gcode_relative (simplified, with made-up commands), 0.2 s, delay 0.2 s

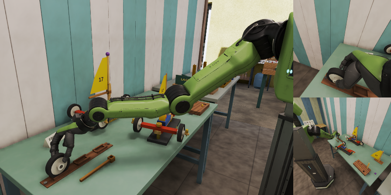R 716 -392 77, 35 22 -91, 53 -85 -1, 38, tips 15 20 124, 23 73 125, 6 73 125, -10 40 66. Base. Camera 703 266 493, -42 -86 -31, -90 43 3

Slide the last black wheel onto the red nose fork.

G91 G1 X-0.5 Y-0.3 Z-0.1 A0.0 B0.0 C0.0 S36.0
M100 (thumb) 0.0 4.2 0.3
M100 (index) 0.0 -2.1 0.0
M100 (middle) 0.0 -2.1 0.0
